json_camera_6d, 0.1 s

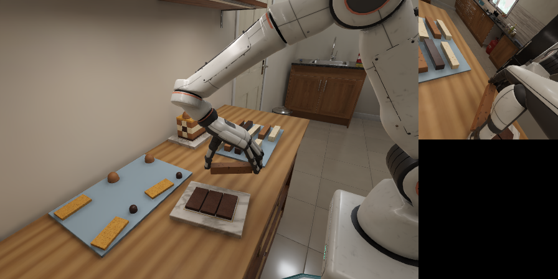R 81 87 719, 3 88 47, 100 -4 0, 136, tips 20 -20 173, 30 148 177, 6 145 178, -17 142 173, -39 139 150. Base. Camera 509, -1 -88 -47
{"arm": {"position": [0.081, 0.087, 0.719], "rotation": [-0.021, -0.474, 0.880, 0.999, -0.035, 0.005], "gripper": 0.136, "thumb": [0.020, -0.020, 0.173], "index": [0.030, 0.148, 0.177], "middle": [0.006, 0.145, 0.178], "ring": [-0.017, 0.142, 0.173], "little": [-0.039, 0.139, 0.150]}, "base": [0.000, 0.000, 0.000]}

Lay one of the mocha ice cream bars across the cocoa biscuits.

{"arm": {"position": [0.054, 0.106, 0.689], "rotation": [0.139, -0.463, 0.875, 0.990, 0.046, -0.133], "gripper": 0.129, "thumb": [0.021, -0.016, 0.174], "index": [0.030, 0.144, 0.179], "middle": [0.006, 0.142, 0.179], "ring": [-0.017, 0.141, 0.173], "little": [-0.040, 0.143, 0.148]}, "base": [0.000, 0.000, 0.000]}
